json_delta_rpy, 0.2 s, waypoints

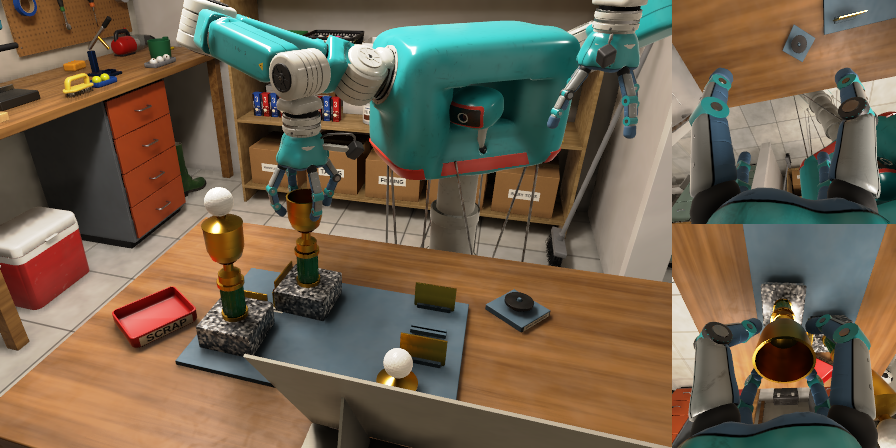R 307 -463 210, 0 -2 -100, 17 -98 2, 65, tips 0 -39 123, 39 0 123, 0 39 123, -39 0 123. L 418 -19 348, 0 0 -100, 0 -100 0, 126, tips 0 73 123, 73 0 123, 0 -73 123, -73 0 123. Camera 1047 -614 586, -84 23 -48, 28 96 -2

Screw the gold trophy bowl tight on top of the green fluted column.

{"right": {"position": {"x": -0.1, "y": 0.4, "z": 0.2}, "rotation": {"roll": 0.1, "pitch": 0.6, "yaw": 27.7}, "grip": 0.53, "thumb": {"thumb_x": 0.0, "thumb_y": -0.7, "thumb_z": 0.0}, "index": {"index_x": 0.6, "index_y": 0.0, "index_z": 0.0}, "middle": {"middle_x": 0.0, "middle_y": 1.1, "middle_z": 0.0}, "ring": {"ring_x": -1.7, "ring_y": 0.0, "ring_z": 0.0}}, "left": {"position": {"x": 0.8, "y": -0.1, "z": 0.0}, "rotation": {"roll": 0.0, "pitch": 0.0, "yaw": -0.1}}}
